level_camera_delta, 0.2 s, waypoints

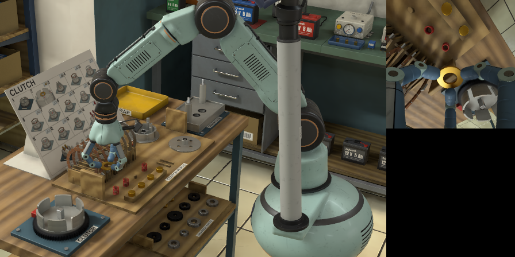R -214 933 1570, 0 100 1, -20 1 -98, 34, tips 0 -26 133, 22 13 133, -22 12 132. Base. Camera 1049, 1 46 89, 100 -3 0

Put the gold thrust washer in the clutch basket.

R467494458499505500486t500503498i496497498m504498498 B500500500
